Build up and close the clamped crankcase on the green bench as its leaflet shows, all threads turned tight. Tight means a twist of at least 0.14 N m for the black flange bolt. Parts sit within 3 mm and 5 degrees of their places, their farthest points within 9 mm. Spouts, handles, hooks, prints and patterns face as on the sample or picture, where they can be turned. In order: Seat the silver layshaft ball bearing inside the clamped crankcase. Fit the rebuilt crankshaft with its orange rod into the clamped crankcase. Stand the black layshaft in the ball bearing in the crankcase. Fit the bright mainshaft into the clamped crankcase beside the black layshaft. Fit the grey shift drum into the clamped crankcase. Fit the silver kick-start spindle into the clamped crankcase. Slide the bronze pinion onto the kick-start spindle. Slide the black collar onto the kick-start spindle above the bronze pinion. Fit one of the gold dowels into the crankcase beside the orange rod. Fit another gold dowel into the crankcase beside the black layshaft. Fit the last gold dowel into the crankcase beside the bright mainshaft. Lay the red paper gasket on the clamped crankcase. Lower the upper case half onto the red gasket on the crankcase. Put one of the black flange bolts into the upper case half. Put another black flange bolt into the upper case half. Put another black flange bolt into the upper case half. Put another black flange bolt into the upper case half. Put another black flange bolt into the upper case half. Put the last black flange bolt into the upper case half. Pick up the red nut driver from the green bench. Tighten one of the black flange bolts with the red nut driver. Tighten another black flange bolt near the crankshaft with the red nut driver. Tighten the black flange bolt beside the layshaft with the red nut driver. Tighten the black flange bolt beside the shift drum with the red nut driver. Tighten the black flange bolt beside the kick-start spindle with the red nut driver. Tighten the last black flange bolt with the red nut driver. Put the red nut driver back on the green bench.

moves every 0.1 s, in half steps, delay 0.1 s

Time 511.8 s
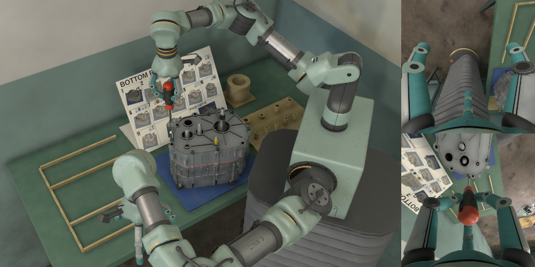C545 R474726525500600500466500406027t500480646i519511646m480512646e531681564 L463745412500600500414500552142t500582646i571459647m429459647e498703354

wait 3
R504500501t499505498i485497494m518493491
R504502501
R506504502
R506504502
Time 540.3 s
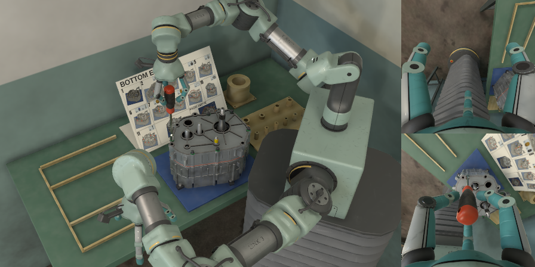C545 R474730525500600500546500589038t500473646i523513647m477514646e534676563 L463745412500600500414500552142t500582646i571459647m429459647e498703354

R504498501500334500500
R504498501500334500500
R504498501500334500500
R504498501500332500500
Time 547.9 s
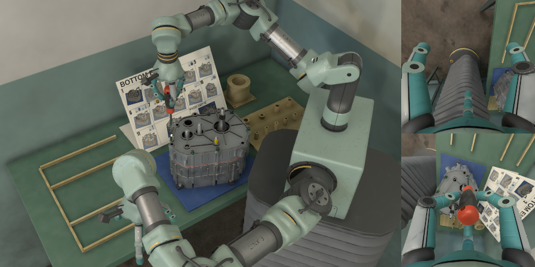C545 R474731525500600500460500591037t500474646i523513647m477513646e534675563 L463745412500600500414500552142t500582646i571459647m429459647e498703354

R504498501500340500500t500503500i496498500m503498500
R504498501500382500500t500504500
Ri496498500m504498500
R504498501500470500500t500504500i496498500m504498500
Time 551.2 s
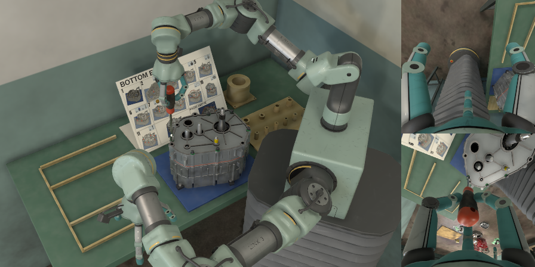C545 R474731525500600500558500418027t500479646i518510646m481511646e532680565 L463746412500600500414500552142t500582646i571459647m429459647e498703354

R504496499499656502500
R504496499500648500500t500506497i490496496m510495496
R504496499500610500500t500502499i497499499m503498499
R504496501500564500500t500499500i501500500m499500500
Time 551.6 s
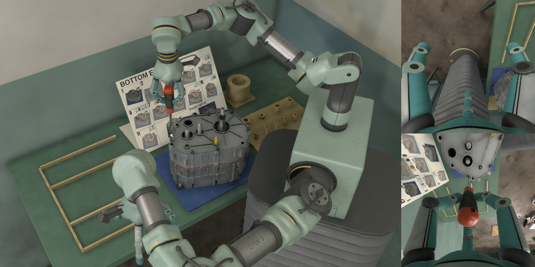C545 R474731525500600500478500402027t500479646i518510646m481511646e532683565 L463745413500600500414500552142t500582646i571459647m429459647e498703354

Rt500498500i502501500m498501500
R504498501t500497500i502501500m498502500
hold
Rt500499500m499501500
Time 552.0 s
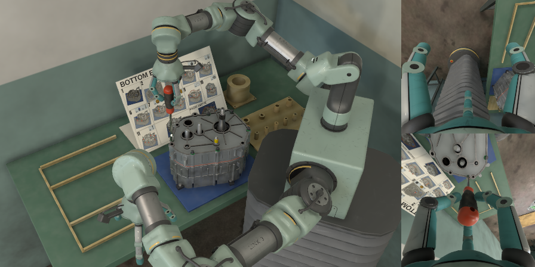C545 R474730525500600500452500412032t500476646i520511646m478512646e531683565 L463745412500600500414500552142t500582646i571459647m429459647e498703354

Rt500499500i502502500
R504498501500494500500t500498500
R504498501500456500500
R504498501500412500500i501501500m499501500
R504498501500374500500
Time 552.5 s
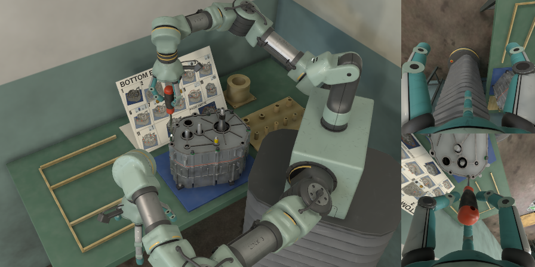C545 R474731525500600500456500410036t500474646i522513646m477513646e531683565 L463746412500600500414500552142t500582646i571459647m429459647e498703354

R504498501500358500500
R504498501500352500500
R504498501500350500500
R504498501500348500500t500500501
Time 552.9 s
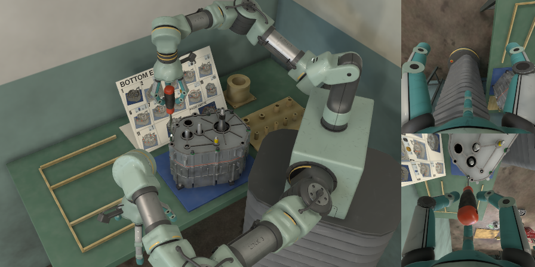C545 R474731525500600500534500406038t500473646i523514646m477514646e532681565 L463745412500600500414500552142t500582646i571459647m429459647e498703354

R504498501500348500500
R504498501500348500500
R504498501500348500500
R504498501500348500500
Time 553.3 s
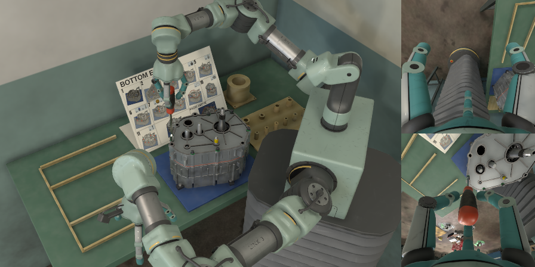C545 R474731525500600500587500451038t500473647i523514646m477514646e533679564 L463745412500600500414500552142t500582646i571459647m429459647e498703354

R504498501500356500500t500505500i497498500m503498500
R502498501500392500500t500506500i496497500m504498500
Rt500506500
Rt500504500i496497500m504498500
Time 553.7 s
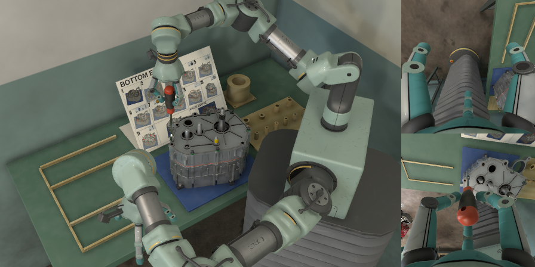C545 R474731525500600500597500525032t500477647i521512647m478513646e533678564 L463745412500600500414500552142t500582646i571459647m429459647e498703354

R504498501t500503499i497498499m503498499
Rt500507496i492495496m508495496
Rt500511495i487493494m513492494
Rt500511495i487493493m513492493
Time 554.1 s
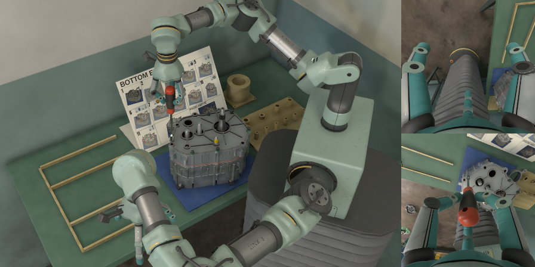C545 R474731525500600500593500536028t500479646i519511646m480512646e533678563 L463746412500600500414500552142t500582646i571459647m429459647e498703354

hold
hold
R504496501499522502500t500511495i487493493m513491493
R504496501499546502500
R504496501500566500500
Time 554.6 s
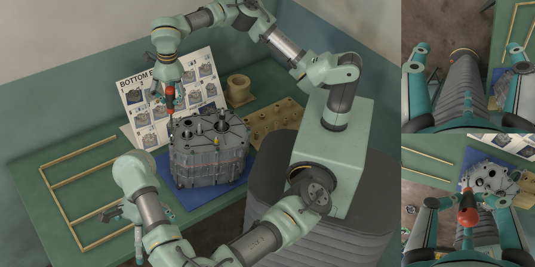C545 R474731525500600500594500534027t500480646i518510646m481512646e533678563 L463746412500600500414500552142t500582646i571459647m429459647e498703354

R504496501500574500500
R504496501500576500500
R504496501500578500500
R504496501500578500500
